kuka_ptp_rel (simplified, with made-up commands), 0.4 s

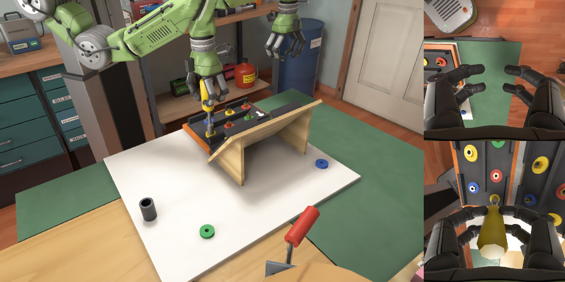R joints -15 -25 55 86 113 157 154, 402 -107 148, -1 1 -100, 90 -44 -2, 15, tips 18 -17 131, 18 15 130, -18 15 131, -18 -17 130. L joints 6 -14 73 46 131 133 4, 507 242 157, 0 0 -100, 51 86 0, 30, tips 18 23 131, 18 -23 131, -18 -22 130, -18 23 131. Torso joints 834. Base. Camera 778 -715 529, -43 69 -59, 88 48 -7

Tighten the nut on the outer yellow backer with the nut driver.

R: PTP_REL {A1 -0.56, A2 -0.95, A3 0.62, A4 0.38, A5 1.00, A6 -1.76, A7 -4.86}
R: GRIP(22.9)
R: SET_thumb({thumb_x 0.1, thumb_y -4.4, thumb_z 0.5})
R: SET_index({index_x -0.5, index_y 5.5, index_z 0.7})
R: SET_middle({middle_x -0.5, middle_y 5.4, middle_z 0.7})
R: SET_ring({ring_x -0.5, ring_y -5.9, ring_z 1.1})
L: GRIP(29.8)
